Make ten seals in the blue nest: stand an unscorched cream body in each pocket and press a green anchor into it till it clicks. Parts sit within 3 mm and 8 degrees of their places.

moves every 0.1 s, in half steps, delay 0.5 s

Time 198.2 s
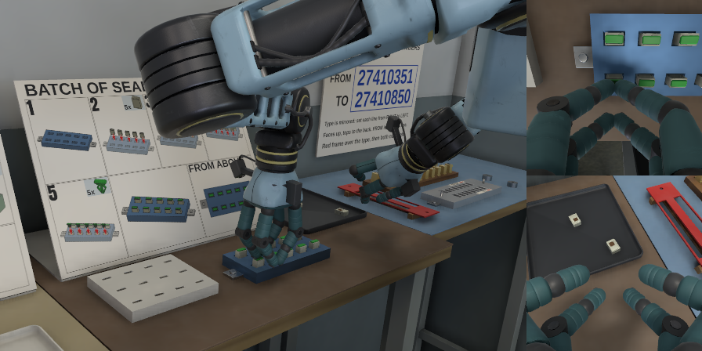C516 R558576510469564570592500540037t519474611i519527611m481517631r481483631e624518525 L510586451500600500573500568000t518508631i519493631m481493630r481506630e488515379

L501476497e498498501
hold
hold
hold
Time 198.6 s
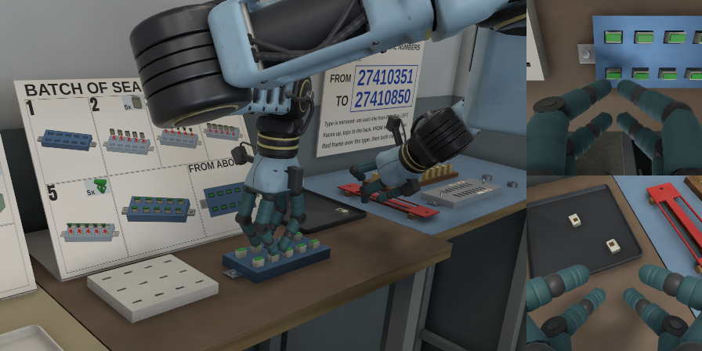C516 R558575510469564570592500540037t519474611i519527611m481517631r481483631e624518525 L510580451500600501573499568004t518510631i519490631m481490631r481510631e487513379

hold
L484486483t500512500i500488500m500488500r500512500
L463472466t500524500i500476500m500476500r500524500
L429462437t500530500i500470500m500470500r500530500
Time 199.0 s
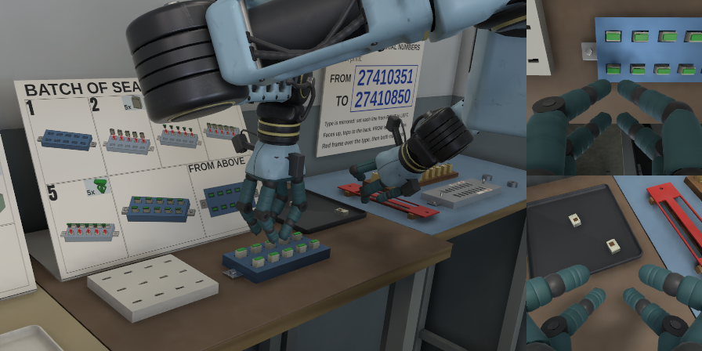C516 R558575510469564570592500540037t519474611i519527611m481517631r481483631e624518525 L510576451500600500573499568005t518510631i519490631m481490631r481510631e486512378

L402462414498500501500
L384468397
L381480396
L401494412
L426506434
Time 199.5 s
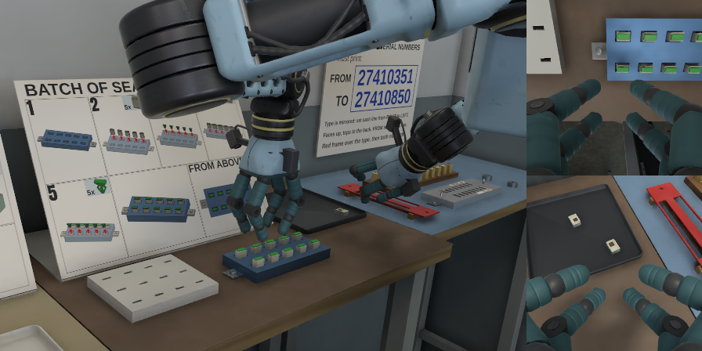C516 R558575510469564570592500540037t519474611i519527611m481517631r481483631e624518525 L504573446500600501573499568046t518532631i519470632m481470632r481530632e484509372

L459510461i500499500m500499500r500501500
hold
hold
hold
